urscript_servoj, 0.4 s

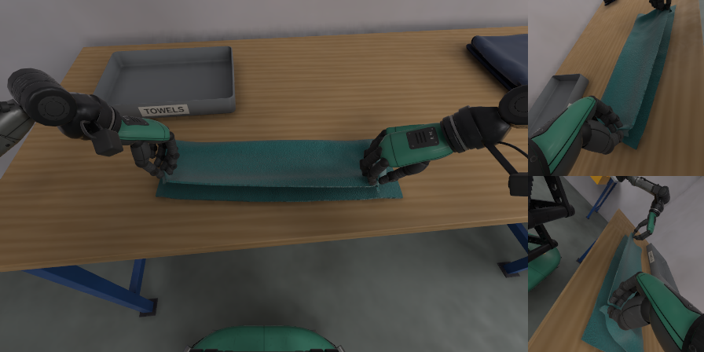R joints 38 74 -38 114 106 -60 -66, 433 -227 45, 15 5 -99, 5 100 6, 4, tips 17 40 123, 21 58 125, 4 60 125, -13 54 121, -27 56 109. L joints 33 57 -26 120 67 -76 1, 449 203 48, -14 5 -99, -75 65 14, 1, tips 16 -40 123, 21 -57 125, 4 -56 124, -12 -52 121, -27 -54 109. Torso joints 210. Base. Head 0 45. Camera 150 0 448, 58 0 -81, 0 -100 0
servoj([0.6605, 1.2977, -0.6578, 1.9925, 1.8509, -1.0495, -1.1535]) # right
rq_move(244) # right
set_thumb([0.017, 0.040, 0.123]) # right
set_index([0.021, 0.058, 0.125]) # right
set_middle([0.004, 0.060, 0.125]) # right
set_ring([-0.013, 0.054, 0.121]) # right
set_little([-0.027, 0.056, 0.109]) # right
servoj([0.5700, 1.0020, -0.4540, 2.1025, 1.1635, -1.3321, 0.0191]) # left
rq_move(252) # left
set_thumb([0.016, -0.040, 0.123]) # left
set_index([0.021, -0.057, 0.125]) # left
set_middle([0.004, -0.056, 0.124]) # left
set_ring([-0.012, -0.052, 0.121]) # left
set_little([-0.027, -0.054, 0.109]) # left
set_torso([0.210])
set_base([0.000, 0.000, 0.0000])
set_head([0.0003, 0.7851])

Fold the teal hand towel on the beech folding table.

servoj([0.6164, 1.3316, -0.6617, 2.0216, 1.8590, -1.0020, -1.1712]) # right
rq_move(255) # right
set_thumb([0.016, 0.050, 0.119]) # right
set_index([0.021, 0.052, 0.123]) # right
set_middle([0.004, 0.056, 0.124]) # right
set_ring([-0.013, 0.055, 0.121]) # right
servoj([0.5519, 1.0111, -0.4701, 2.1189, 1.1357, -1.3322, 0.0250]) # left
rq_move(255) # left
set_thumb([0.017, -0.049, 0.119]) # left
set_index([0.020, -0.051, 0.123]) # left
set_middle([0.004, -0.054, 0.123]) # left
set_base([0.000, 0.000, 0.0001])
